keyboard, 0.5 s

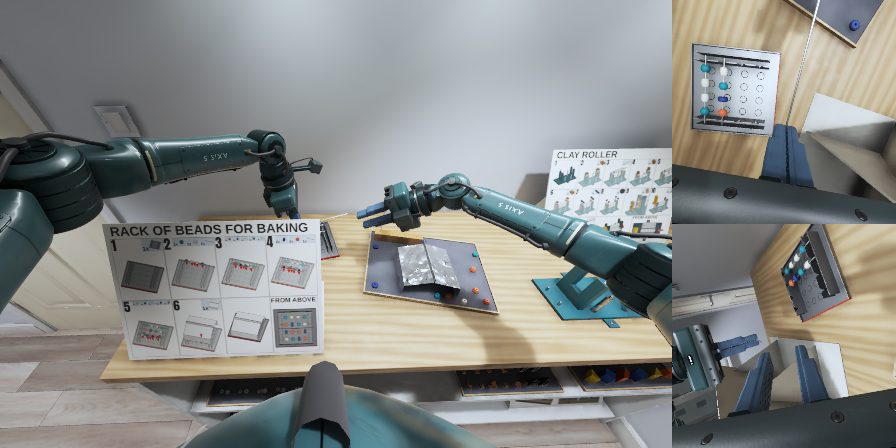R 72 385 463, -85 50 16, 50 86 0, 25. L -96 400 463, 20 98 3, 13 0 -99, 0. Base. Camera 571, 0 65 76, 100 0 0

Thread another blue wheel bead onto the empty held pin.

R> d18 f39 w22 i7 q3 l17 L> w1 x1
